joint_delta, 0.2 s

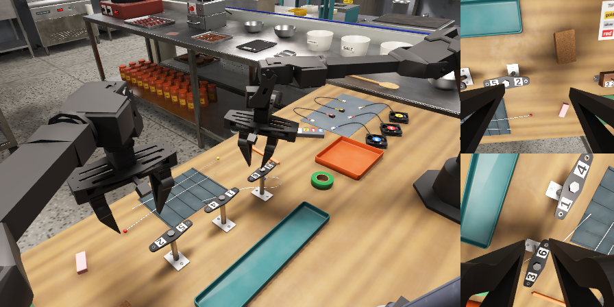R joints 53 30 61 0 84 112, 373 -56 152, 5 7 -100, 85 51 8, 24. L joints 40 3 91 -2 86 38, 349 232 201, 2 2 -100, 5 100 2, 66. Camera -33 340 559, 65 -52 -56, -64 -76 -4

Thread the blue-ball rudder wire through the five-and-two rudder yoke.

R482553439501491630500
